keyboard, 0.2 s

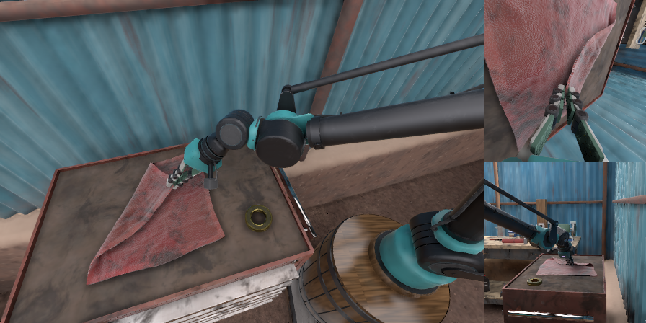R -193 486 322, -70 71 -7, -70 -71 -8, 5. Camera 537, 0 78 63, 100 0 0

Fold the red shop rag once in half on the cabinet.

> d13 r3 w17 q6 z2
